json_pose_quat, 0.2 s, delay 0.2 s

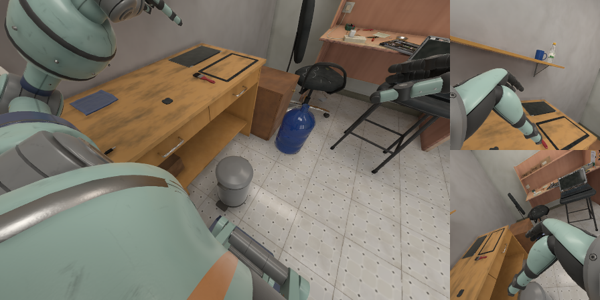R 433 -27 1098, 12 86 -50, 99 -17 -4, 96, tips 15 -12 123, 21 106 124, 4 106 125, -13 107 122. L 443 488 1144, 84 14 -53, -10 -91 -40, 66, tips 15 10 124, 15 -98 125, 6 -44 75, -10 -40 66. Camera 107 45 1213, 50 37 -78, 59 -81 -1
{"right": {"position": [0.433, -0.027, 1.098], "rotation": [0.337, -0.668, -0.551, -0.370], "gripper": 0.096, "thumb": [0.015, -0.012, 0.123], "index": [0.021, 0.106, 0.124], "middle": [0.004, 0.106, 0.125], "ring": [-0.013, 0.107, 0.122]}, "left": {"position": [0.443, 0.488, 1.144], "rotation": [0.155, -0.863, 0.140, -0.460], "gripper": 0.066, "thumb": [0.015, 0.010, 0.124], "index": [0.015, -0.098, 0.125], "middle": [0.006, -0.044, 0.075], "ring": [-0.010, -0.040, 0.066]}}

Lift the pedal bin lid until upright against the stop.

{"left": {"position": [0.486, 0.491, 1.070], "rotation": [0.161, -0.855, 0.234, -0.434], "gripper": 0.045, "thumb": [0.015, -0.006, 0.121], "index": [0.015, -0.086, 0.119]}}
